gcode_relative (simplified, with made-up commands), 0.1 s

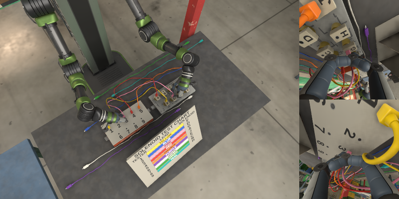R 688 -175 895, 6 48 -88, -83 -47 -31, 0, tips 0 -14 146, 12 -21 98, -12 6 142. L 750 161 908, 1 -44 -90, 85 -47 24, 0, tips 0 12 146, 12 22 98, -12 -8 142. Base. Camera 1035 -244 1979, -30 23 -93, 58 81 1

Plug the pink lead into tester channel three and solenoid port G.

T2 G91 G1 X0.0 Y0.0 Z0.0 A0.0 B0.0 C0.0 S0.5
T2 M100 (thumb) 0.0 -1.9 -1.0
T2 M100 (middle) 0.0 1.0 -0.9
